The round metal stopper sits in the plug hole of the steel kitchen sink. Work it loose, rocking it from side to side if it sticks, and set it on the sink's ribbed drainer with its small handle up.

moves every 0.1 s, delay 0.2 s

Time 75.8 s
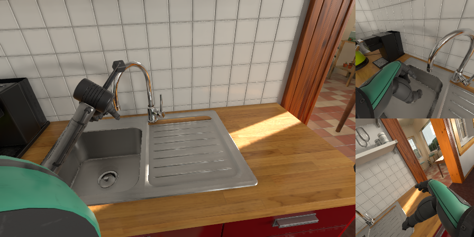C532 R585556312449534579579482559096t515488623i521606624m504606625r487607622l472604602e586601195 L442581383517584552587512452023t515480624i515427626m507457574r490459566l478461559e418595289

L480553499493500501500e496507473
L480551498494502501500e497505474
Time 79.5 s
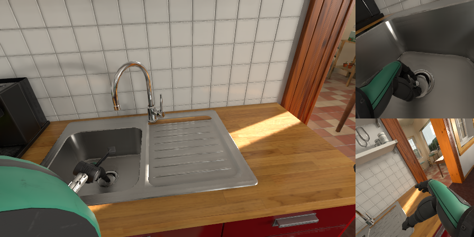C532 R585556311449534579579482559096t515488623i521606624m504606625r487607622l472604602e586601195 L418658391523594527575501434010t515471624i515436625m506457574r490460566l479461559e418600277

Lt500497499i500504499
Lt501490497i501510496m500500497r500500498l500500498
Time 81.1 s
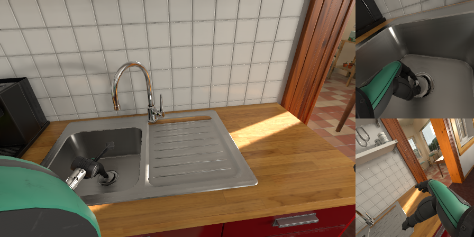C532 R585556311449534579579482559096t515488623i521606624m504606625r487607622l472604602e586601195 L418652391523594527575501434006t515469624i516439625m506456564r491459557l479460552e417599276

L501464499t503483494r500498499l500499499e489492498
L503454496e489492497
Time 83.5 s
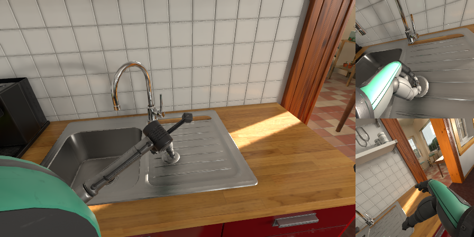C532 R585556311449534579579482559096t515488623i521606624m504606625r487607622l472604602e586601195 L491617380530594518551501414006t516469624i516439625m506455563r490457556l478458550e424595298

hold
L500501499
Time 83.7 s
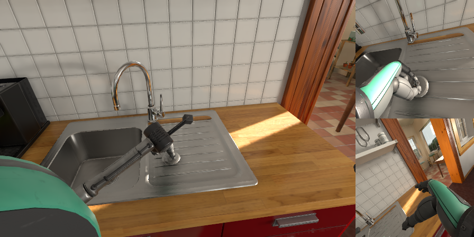C532 R585556311449534579579482559096t515488623i521606624m504606625r487607622l472604602e586601195 L491617380530594518551501414006t516469624i516439625m506455563r490457556l478458550e424595298

L500503499
L500505500
L500506500
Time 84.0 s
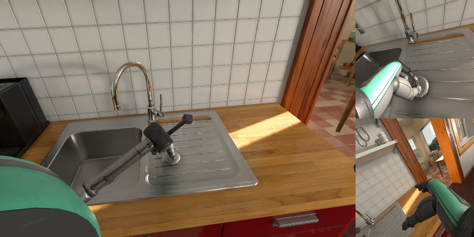C532 R585556311449534579579482559096t515488623i521606624m504606625r487607622l472604602e586601195 L491617380530594518551501414006t516469624i516439625m506455563r490457556l478458550e424595297

L500506500
L500500500
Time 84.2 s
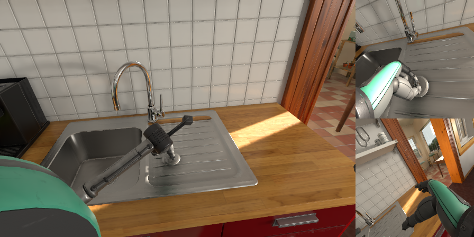C532 R585556311449534579579482559096t515488623i521606624m504606625r487607622l472604602e586601195 L491618380530594518551501414006t516469624i516439625m506455563r490457556l478458550e424595297

L500499500
hold
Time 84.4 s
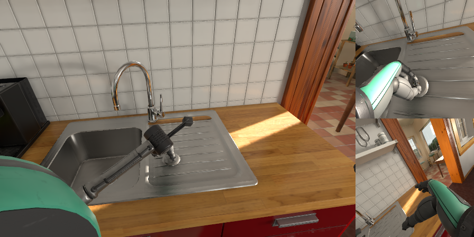C532 R585556311449534579579482559096t515488623i521606624m504606625r487607622l472604602e586601195 L491619380530593519551501414006t517468624i516439625m506455563r490457556l478458550e424595297

hold
hold
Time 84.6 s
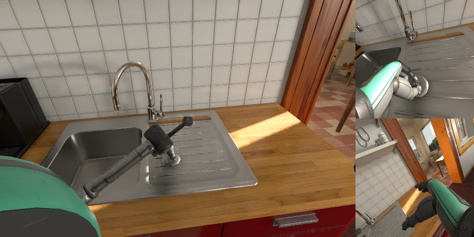C532 R585556311449534579579482559096t515488623i521606624m504606625r487607622l472604602e586601195 L491619380530594518551501414006t517468624i516439625m506455563r490457556l478458550e424595297

hold
Lt501484495
L500500500500499500500t500492498i501508498
Lt500501500i500499500
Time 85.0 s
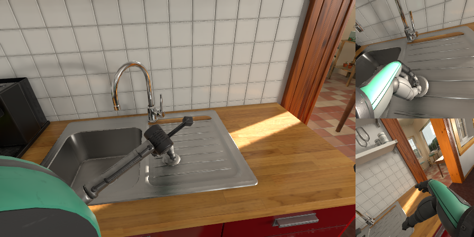C532 R585556311449534579579482559096t515488623i521606624m504606625r487607622l472604602e586601195 L491619380530594518551501414006t517468624i516439625m506455563r490457556l478458550e424595297

L500500500500499500500
Lt500501500i500498500
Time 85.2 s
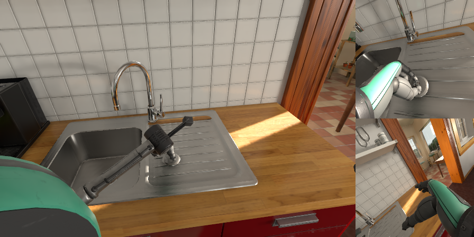C532 R585556311449534579579482559096t515488623i521606624m504606625r487607622l472604602e586601195 L491618380530594519552501414007t516469624i516439625m506455563r490457556l478458550e425595297

Lt500502500i500498500
L500499500t500503500i500497500
L500494499500500499500t500510500i500491500m500501504r500501502l500501501
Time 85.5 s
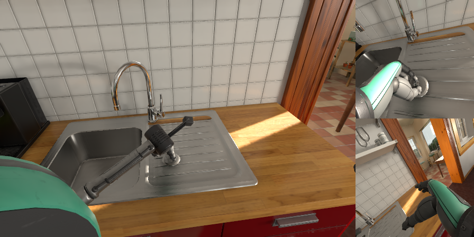C532 R585556311449534579579482559096t515488623i521606624m504606625r487607622l472604602e586601195 L491619380530594519552501415010t516471624i516437625m506455563r490457556l478458550e425595297

L499486499501500498500t499514500i499485500m500502507r500502506l501502505
L499478498502500498500t499518500i499481500m500502508r500502505l500502504
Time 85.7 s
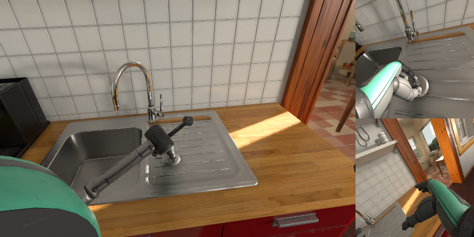C532 R585556311449534579579482559096t515488623i521606624m504606625r487607622l472604602e586601195 L491618380530593519552500415014t516474624i516434625m506456564r490457556l478458551e425595297

L498471496503500497500m500500506r500502507l501502506
L496464491504501496500m500499504l500500503
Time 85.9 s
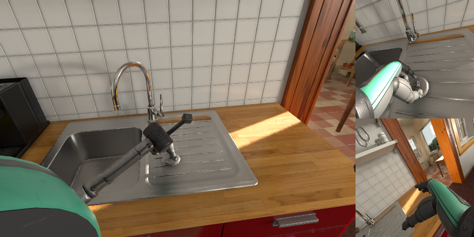C532 R585556311449534579579482559096t515488623i521606624m504606625r487607622l472604602e586601195 L491614380532593520552501415029t516484624i515422625m506457569r490459560l478460554e424595297

L494460487505501495500m500499503r500501504l500500503
L493461483505501495500r500500502l500500502e488496494
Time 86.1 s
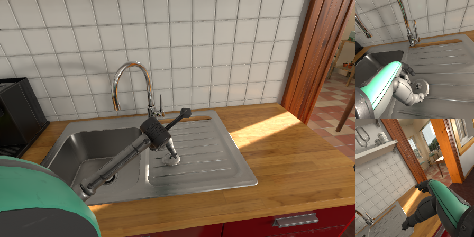C532 R585556311449534579579482559096t515488623i521606624m504606625r487607622l472604602e586601195 L490607378534591522552502414040t515491624i515415625m506457572r490460563l479461557e423594297

L493468481504500495500
L493476483503500497500r500500501
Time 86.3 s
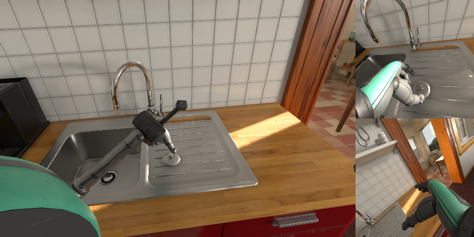C532 R585556311449534579579482559096t515488623i521606624m504606625r487607622l472604602e586601195 L489599375538589526551503414041t515492624i515415625m506456574r490460565l478460558e421594295

L494483486502500497500l501500501
L496490492
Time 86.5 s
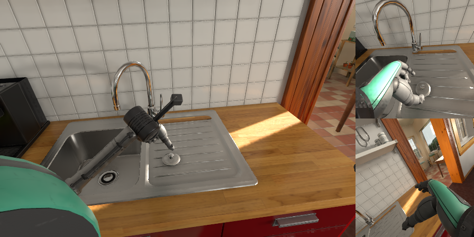C532 R585556311449534579579482559096t515488623i521606624m504606625r487607622l472604602e586601195 L488593372540587528551504414041t515492624i515415625m506456574r490460565l478461559e419594294

hold
hold
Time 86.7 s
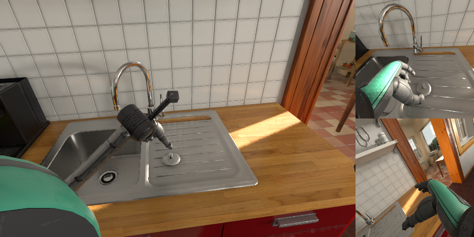C532 R585556311449534579579482559096t515488623i521606624m504606625r487607622l472604602e586601195 L487591370541587528551504414041t515492624i515415625m506456574r490460566l479461559e418594292

L501500500
hold
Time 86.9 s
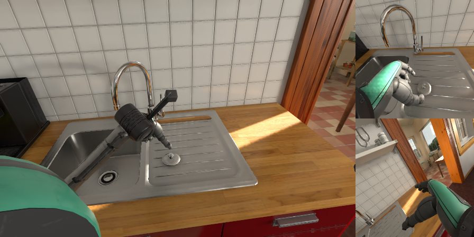C532 R585556311449534579579482559096t515488623i521606624m504606625r487607622l472604602e586601195 L487591369541587528551504414041t515492624i515415625m506456574r490460566l479461559e419594292

hold
hold
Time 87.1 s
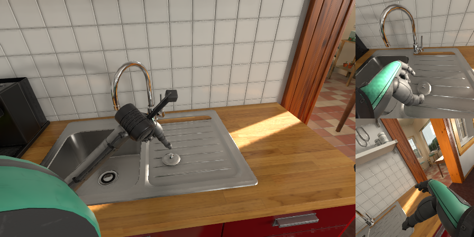C532 R585556311449534579579482559096t515488623i521606624m504606625r487607622l472604602e586601195 L487591369541587528551504414041t515492624i515415625m506456574r490460566l479461559e419594292

hold
hold
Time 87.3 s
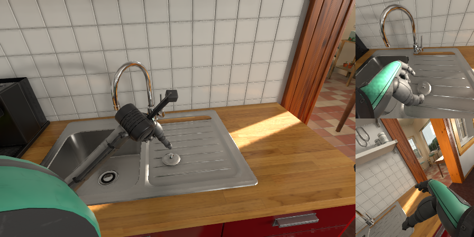C532 R585556311449534579579482559096t515488623i521606624m504606625r487607622l472604602e586601195 L487591369541587528551504414041t515492624i515415625m506456574r490460566l479461559e419594292

hold
hold
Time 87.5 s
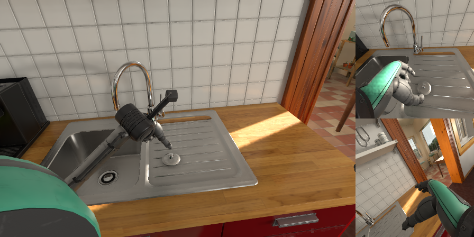C532 R585556311449534579579482559096t515488623i521606624m504606625r487607622l472604602e586601195 L487591369541587528551504414041t515492624i515415625m506456574r490460566l479461559e419594292

hold
hold
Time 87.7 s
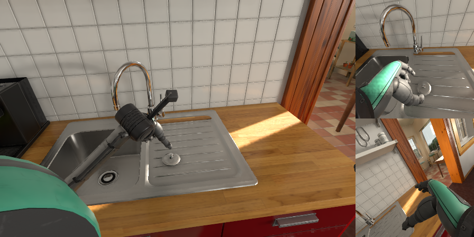C532 R585556311449534579579482559096t515488623i521606624m504606625r487607622l472604602e586601195 L487591369541587528551504414041t515492624i515415625m506456574r490460566l479461559e419594292

done
